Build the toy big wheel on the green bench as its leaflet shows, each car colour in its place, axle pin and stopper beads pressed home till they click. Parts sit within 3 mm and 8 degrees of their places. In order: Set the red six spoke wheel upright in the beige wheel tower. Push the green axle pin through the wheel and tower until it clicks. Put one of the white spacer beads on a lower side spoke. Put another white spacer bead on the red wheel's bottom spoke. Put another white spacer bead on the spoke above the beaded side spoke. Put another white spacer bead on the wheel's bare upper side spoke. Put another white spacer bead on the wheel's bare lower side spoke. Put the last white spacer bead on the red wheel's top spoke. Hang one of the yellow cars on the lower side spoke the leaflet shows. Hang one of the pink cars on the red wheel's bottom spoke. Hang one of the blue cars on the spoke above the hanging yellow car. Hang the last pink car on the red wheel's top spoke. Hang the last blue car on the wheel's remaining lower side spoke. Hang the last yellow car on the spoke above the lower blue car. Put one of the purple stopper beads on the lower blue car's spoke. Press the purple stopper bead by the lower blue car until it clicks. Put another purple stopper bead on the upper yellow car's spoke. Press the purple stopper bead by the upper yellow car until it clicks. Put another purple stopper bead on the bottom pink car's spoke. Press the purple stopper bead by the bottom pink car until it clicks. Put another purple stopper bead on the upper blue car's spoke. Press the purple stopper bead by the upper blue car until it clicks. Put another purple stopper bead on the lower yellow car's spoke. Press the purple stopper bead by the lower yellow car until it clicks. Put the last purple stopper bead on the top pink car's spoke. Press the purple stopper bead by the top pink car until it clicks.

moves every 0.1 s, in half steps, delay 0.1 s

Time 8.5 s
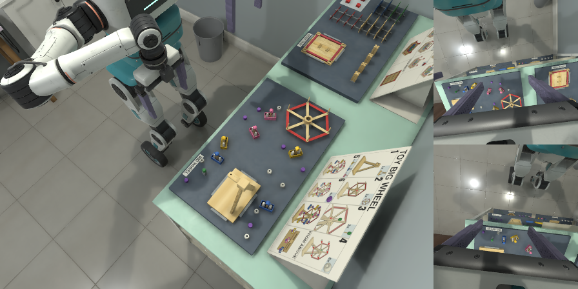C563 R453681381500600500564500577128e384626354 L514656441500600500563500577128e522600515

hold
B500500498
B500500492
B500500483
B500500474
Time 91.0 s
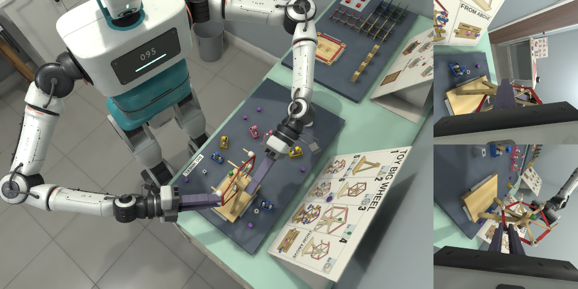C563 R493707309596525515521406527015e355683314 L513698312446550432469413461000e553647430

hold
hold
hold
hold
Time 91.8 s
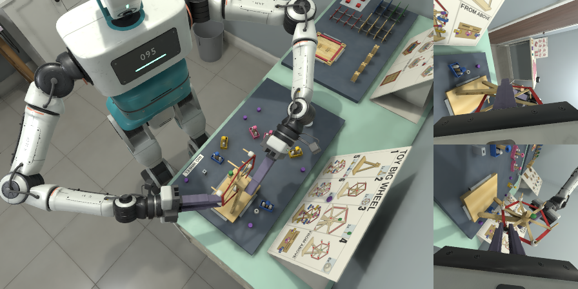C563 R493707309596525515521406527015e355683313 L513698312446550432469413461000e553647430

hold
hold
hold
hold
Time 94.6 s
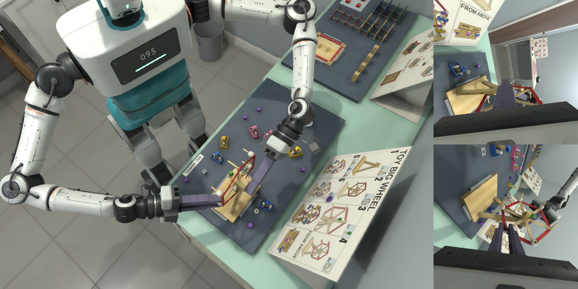C563 R493707309596525515521406527015e355683313 L513698312446550432469413461000e553647430

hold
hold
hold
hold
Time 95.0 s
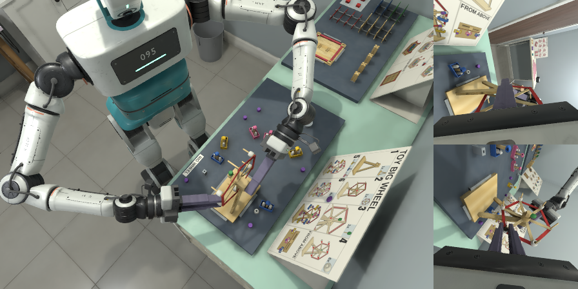C563 R493707309596525515521406527015e355683313 L513698312446550432469413461000e553647430

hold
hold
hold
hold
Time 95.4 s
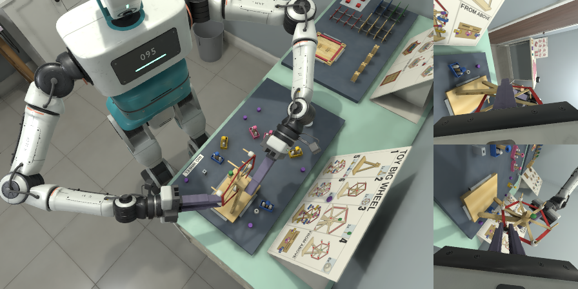C563 R493707309596525515521406527015e355683313 L513698312446550432469413461000e553647430

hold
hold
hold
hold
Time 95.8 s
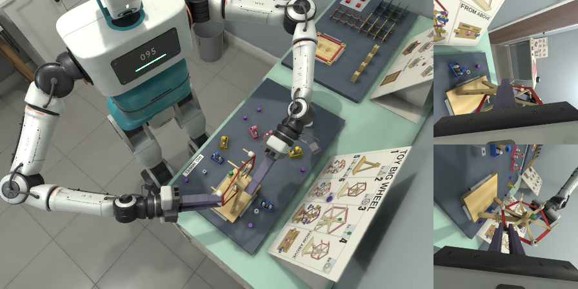C563 R493707309596525515521406527015e355683313 L513698312446550432469413461000e553647430

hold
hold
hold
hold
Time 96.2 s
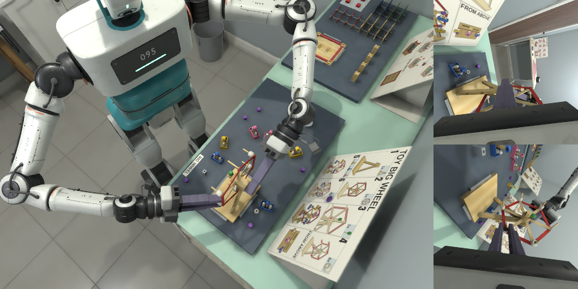C563 R493707309596525515521406527015e355683313 L513698312446550432469413461000e553647430

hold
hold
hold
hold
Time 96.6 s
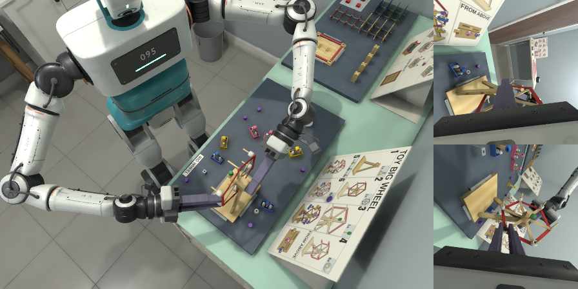C563 R493707309596525515521406527015e355683313 L513698312446550432469413461000e553647430

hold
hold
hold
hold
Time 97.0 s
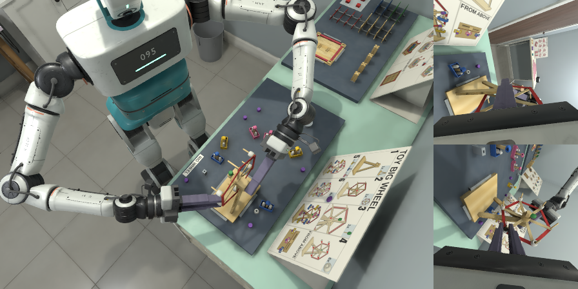C563 R493707309596525515521406527015e355683313 L513698312446550432469413461000e553647430

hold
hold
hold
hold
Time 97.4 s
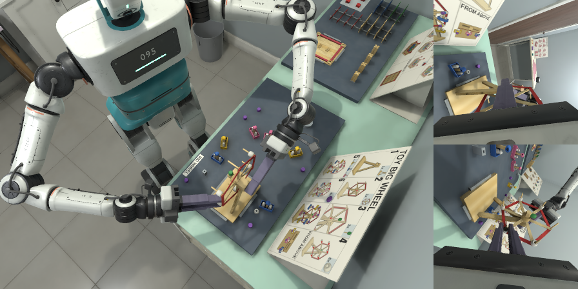C563 R493707309596525515521406527015e355683313 L513698312446550432469413461000e553647430

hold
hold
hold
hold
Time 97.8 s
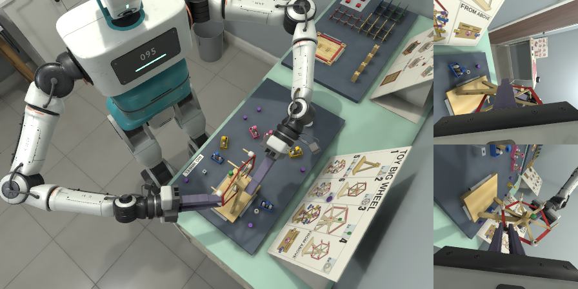C563 R493707309596525515521406527015e355683313 L513698312446550432469413461000e553647430

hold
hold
R500500500500500500510
R500500500500500500509
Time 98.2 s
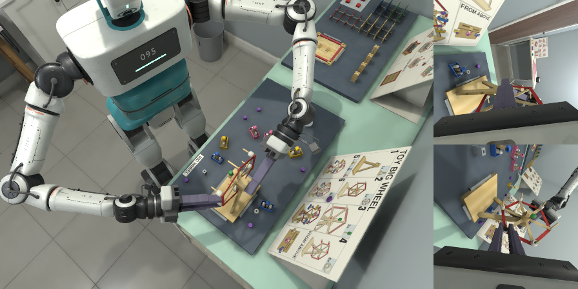C563 R493707309596525515521406527015e355683313 L513698312446550432469413461000e553647430

hold
hold
hold
hold
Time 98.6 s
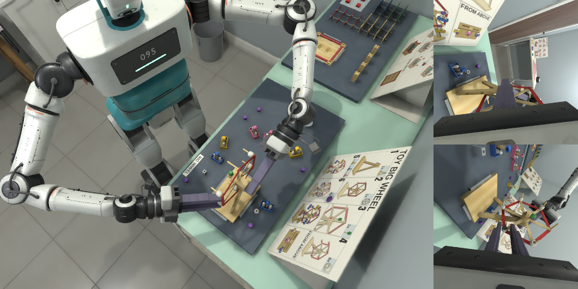C563 R493707309596525515521406527024e355683313 L513698312446550432469413461000e553647430

hold
hold
hold
R488500510 L512494506
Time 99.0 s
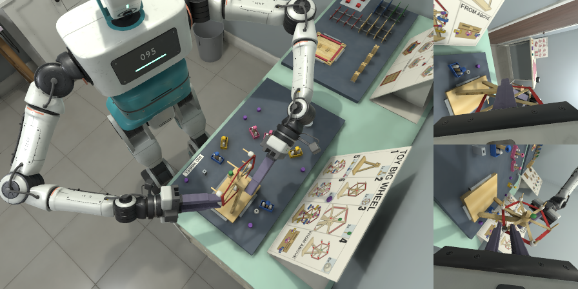C563 R493707309596525515521406527024e355683313 L513698312446550432469413461000e553647430

R475500519 L526486509500502498532
R459496523502500502500 L544480507498508492500
R446490516506502504500 L558484498493516480500
R435476480522508513500 L549504482487528464500
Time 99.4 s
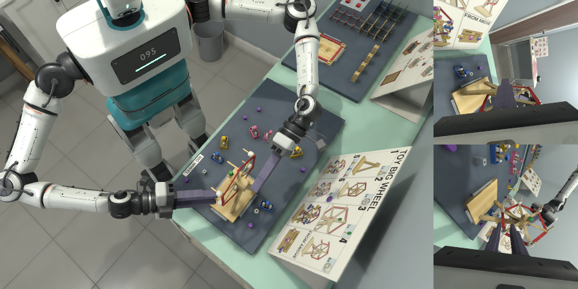C563 R488707312595526515521406527024e350681315 L518695313446551433466414462000e554646432

R430462440539516523500 L535520465482542453500
R431456422549524528500 L521532461482548447500
R437458422555528532500 L511538470482550447500
R442460428555532532500 L501540480482550449500
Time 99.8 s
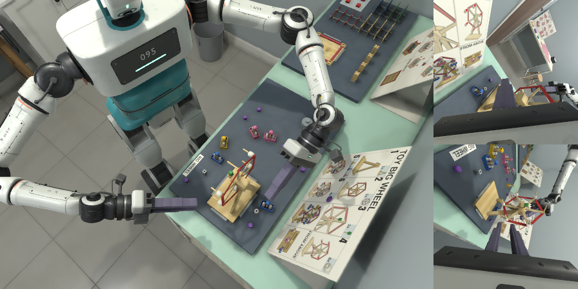C563 R474701304593535512535406505024e339666315 L526697308446560441436425483000e549648419

R446464432553536532500 L494544486484552450500e470494445
R448468434553540532500 L488544492486554450500
R450468436551544530500 L484542499486556452500
R452466438549546528500 L480546507489558456500
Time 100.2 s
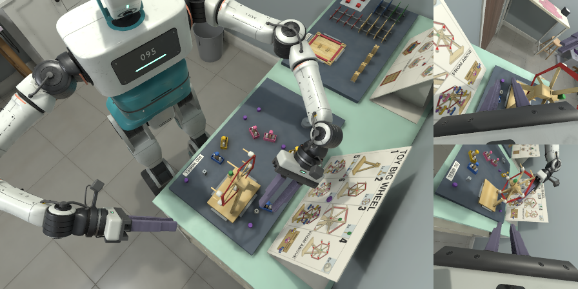C563 R460692287583556507551430451024e337657314 L526708304451575455413460527032e543647407

R452466438547550528500 L480550511491558458500
R450464436543552529500 L478550511493556462500
R446462434541554527500 L478550511495550468500
R444458430539556525500e531474479 L486544508495536476500
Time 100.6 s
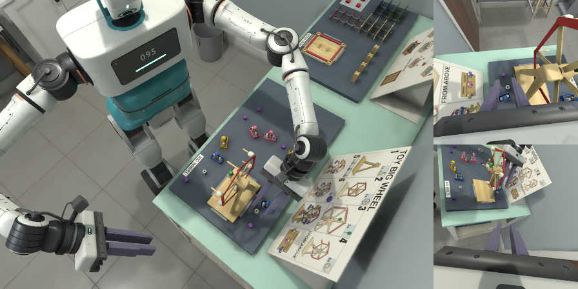C563 R449684272570571501537464414024e340653311 L521719306460587469426490566032e538648400

R442454426535556525500e537468477 L494534506498522486500
R442450426529552521500 L498518502500512494500
R448450432523544517500
R462458451512528512500
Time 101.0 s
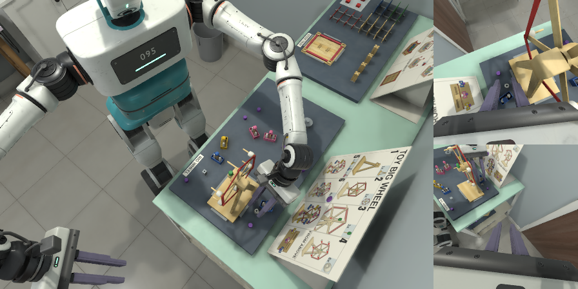C563 R436673256555583496502494400024e348647307 L519726307466591475440500580032e535650397

R481470473504516506500
R492486488
R498496496500502502500
hold
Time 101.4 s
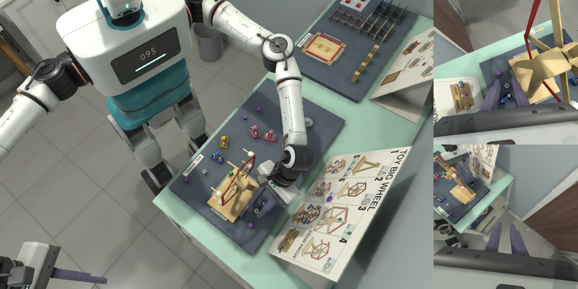C563 R430666249550586494487500401024e354643304 L519726307466591475440500580032e535650397

hold
L500518502
L500536502
L500542502
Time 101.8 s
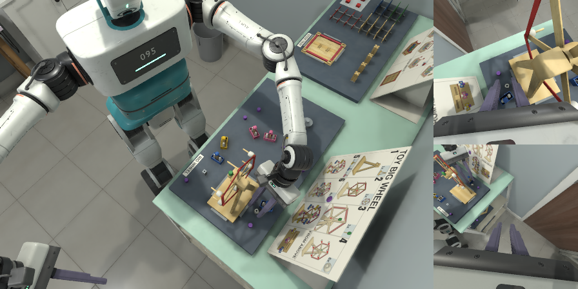C563 R430666249549587494487500401024e354642304 L519727307466591475440500580032e535651397

L500538500
L500528500
L500518500
hold
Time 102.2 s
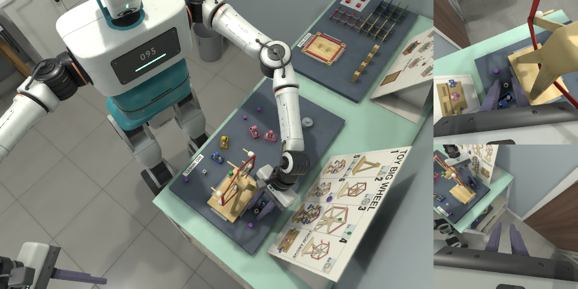C563 R430666249549587494487500401024e354643304 L519736307466590475440499580032e534656396

L500502500
L500500500500500498468
hold
hold
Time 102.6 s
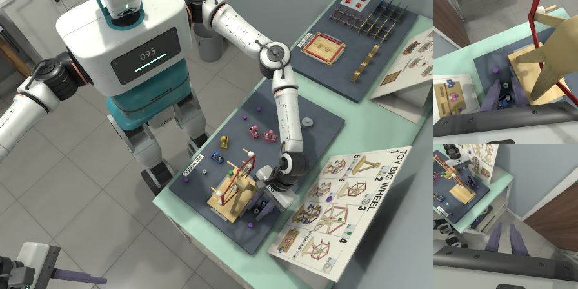C563 R430666249549587494487500401024e354643304 L519737307466591475440500580032e533656396

hold
hold
hold
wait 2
R518492511504500498476 L502484502
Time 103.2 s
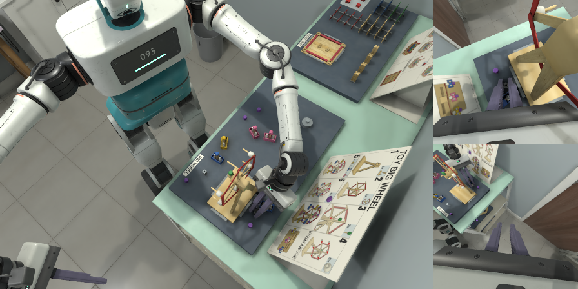C563 R430666249549587494487500401024e354643304 L519737307466591475440500580014e533656396

R541490527510502498500 L506468504
R567514542516504497500 L510452506
R586544551524504495500 L510440510
R590560557530506493500 L515416520504510494500
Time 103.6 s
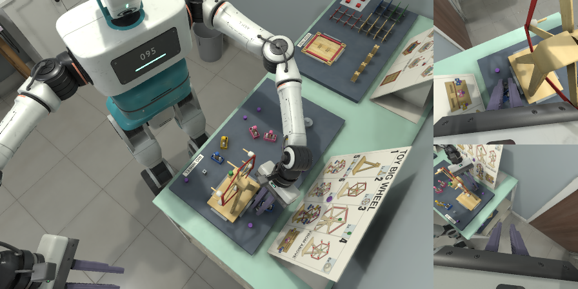C563 R441668256551586501485510402018e358643303 L521728308467591475440500580014e535652398

R590562559534508493500 L517396529507522484500
R590560559536508493500 L517388537511530474500
R592558559540508495500 L515390540513536466500e482410497
R592554561542506497500 L515394540513538460500
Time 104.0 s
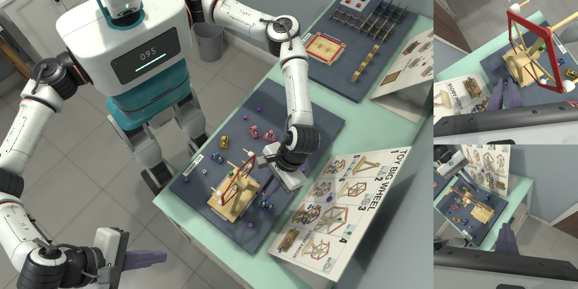C563 R462682269555581520480536409000e367650300 L525706315477596484455504589014e537638400

R594548563542506499500 L515400540511536456500
R598538563542506501500 L513408538506534454500
R602530565542506503500 L509414536502534454500
R602522567542506503500 L505420536500532454500
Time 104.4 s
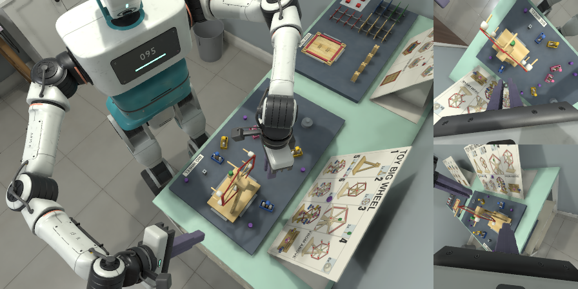C563 R483691283556570543476564427000e384657300 L527684323508599492483509598014e533619402

R600516567538504505500 L501424536498528454500
R596512571534502505500 L491428536495526456500
R593508577530502505500 L479436539493526456500e477436543
R579510581524502505500 L463452541489526456500e473440539
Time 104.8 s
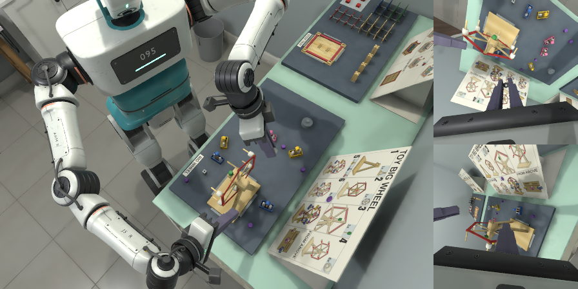C563 R505695299555557561472581449000e407660304 L527667331540590483509514599014e530604410

R559512578520502503500 L447470540487526458500e469448529
R534514559512502502500 L435490530487526460500
R513512540506500500500 L427512518485526460500
R503506518 L420532501483526463500
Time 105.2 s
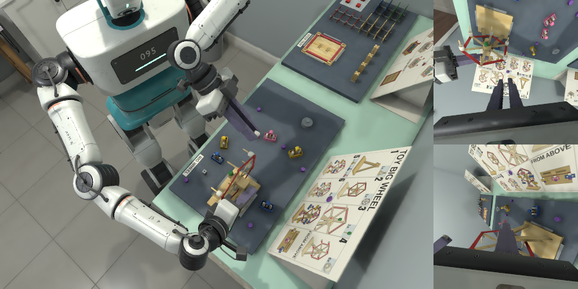C563 R516697314554550568469586460000e417664309 L516662338559573467531517593014e523592416

L417546485483526465500
L425554468483524471500
L437558458485520478500
L467542461490514486500
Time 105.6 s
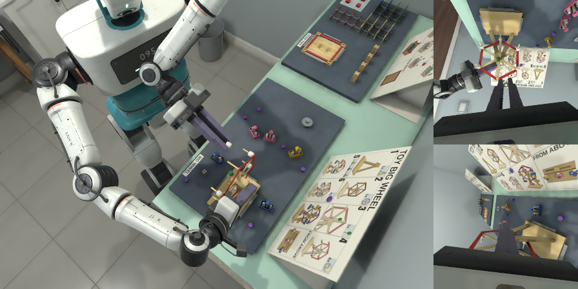C563 R516698316554550568470587461000e416666309 L497673334568547444555517581014e505591402

L495522470494510492500
L505508484
hold
hold
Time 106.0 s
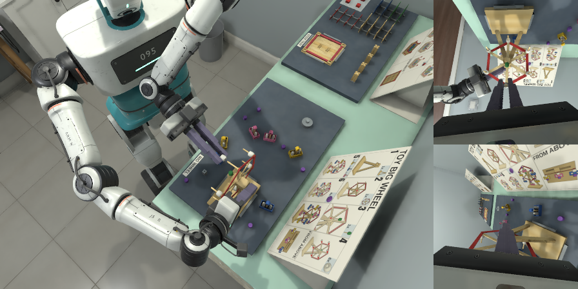C563 R516698316554550568470587461000e416666309 L495677329567541438561518577014e498596394

hold
L500500500
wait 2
L502500498
L504500494
L506500494
L506500494
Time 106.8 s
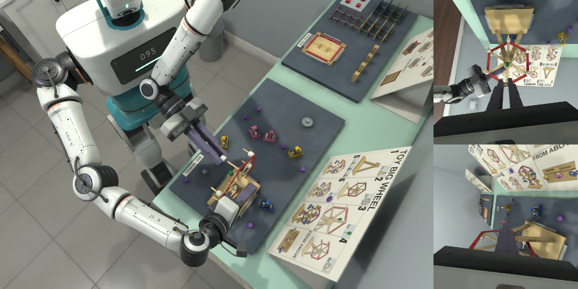C563 R516698316554550568470587461000e416666309 L495677328567541438561517577014e498596394

L508500494
L510500494
L514500490
L520500485
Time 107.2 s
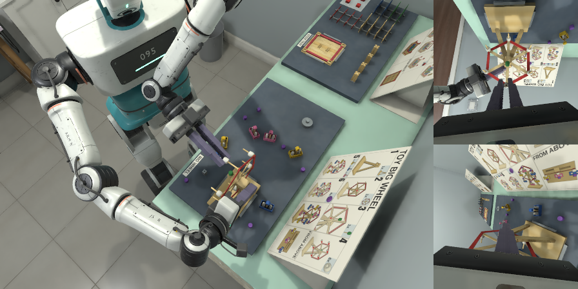C563 R516698316554550568470587461000e416666309 L497677327567541438561518577014e499596394

L523500481
L523500481
L518500487
L510500492
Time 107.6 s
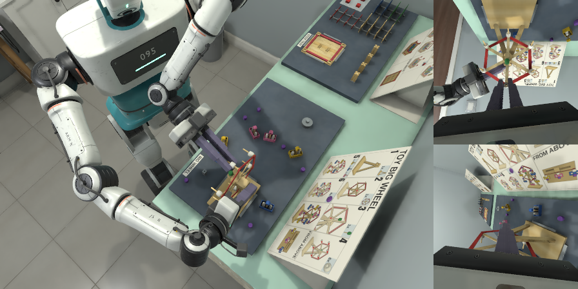C563 R516698316554550568470587461000e416666309 L502677323567542438561517578014e502597395

hold
hold
hold
L500500500500500500510
L500500500500500500509
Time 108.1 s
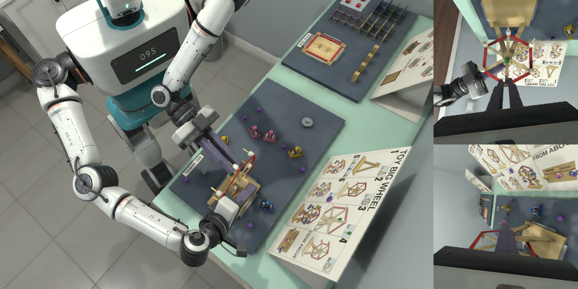C563 R516698316554550568470587461000e416666309 L503677322567541438561518577014e503597395

hold
hold
hold
hold
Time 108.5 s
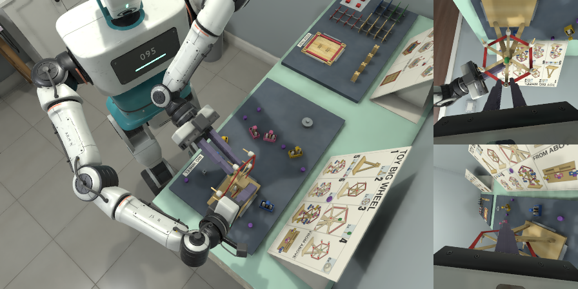C563 R516698316554550568470587461000e416666309 L503677322567541438561518577023e503597395

hold
hold
L486500510
L473502523
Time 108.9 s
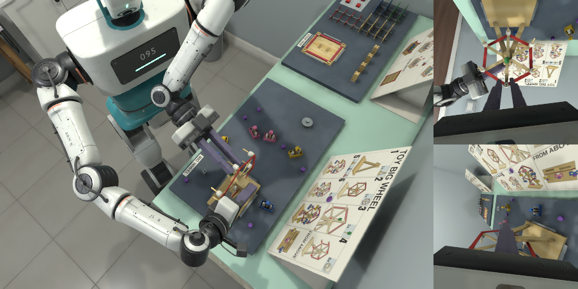C563 R516698316554550568470587461000e416666309 L503677322567541438561518577023e503597395

L461508537500498502500
L458520553504496504537e474498491
L470552575510488514500e486510486
L489582590517478521500
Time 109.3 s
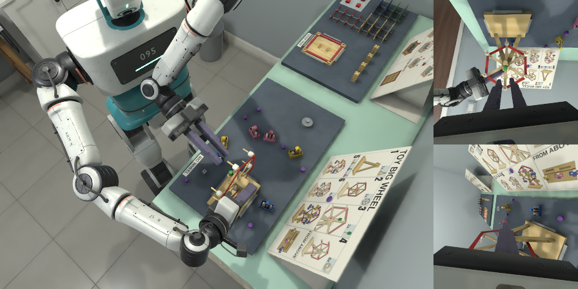C563 R516698316554550568470587461000e416666309 L495681332567545441559518579023e498597394

L501596594523470527500
L503598592525466531500
L503596592527464531500
L503596590527464527500
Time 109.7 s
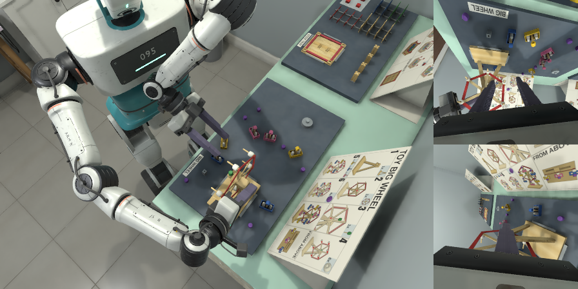C563 R516698316554550568470587461000e416666309 L494702353566567465535513593060e503604389

L503594582523468523500
L500588574519474519500
L500566552512484512500
L501542526506492506500
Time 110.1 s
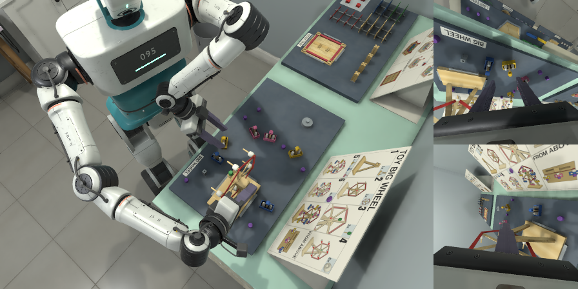C563 R516698316554550568470587461000e416666309 L495722370558581491512502599060e511617386

L500520510504496504500
hold
L500500498500500500500
L500500498
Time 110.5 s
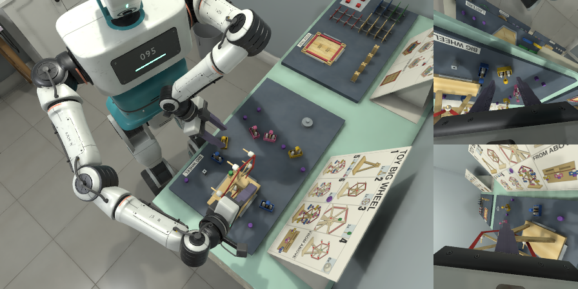C563 R516698316554550568470587461000e416666309 L495725372557582495510500600060e512621385

hold
hold
L500518500
L500534500
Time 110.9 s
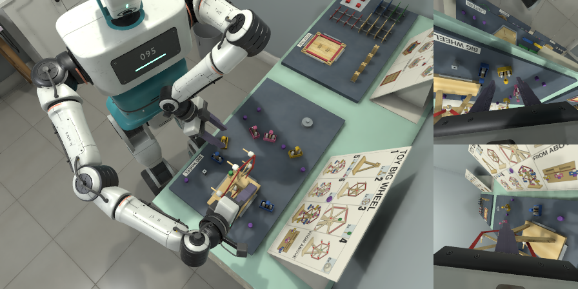C563 R516698316554550568470587461000e416666309 L495726372557582494510500600060e512621385

L500540500
L500538500
L500528500
L500518500e502520496
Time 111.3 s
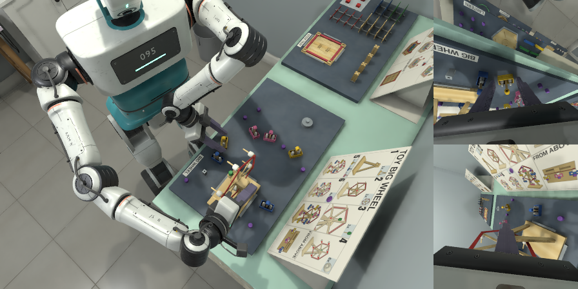C563 R516698316554550568470587461000e416666309 L495734372557582495510500600060e511627382

Le508514500
hold
hold
L500500500500498500460
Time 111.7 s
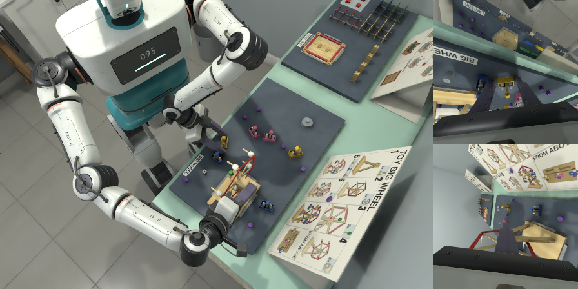C563 R516698316554550568470587461000e416666309 L495736372557582494510500600060e511630382

L500500500500498500460
L500500500500500500460
hold
hold
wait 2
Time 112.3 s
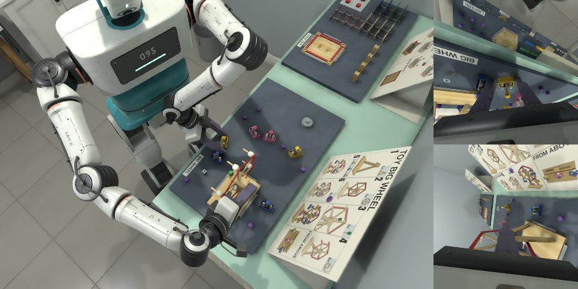C563 R516698316554550568470587461000e416666309 L495736372557582495509500600060e511630382

L500500500500500500460
L500500500500500500490
L500500500500500500490
L500500500500500500490
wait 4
L500484500
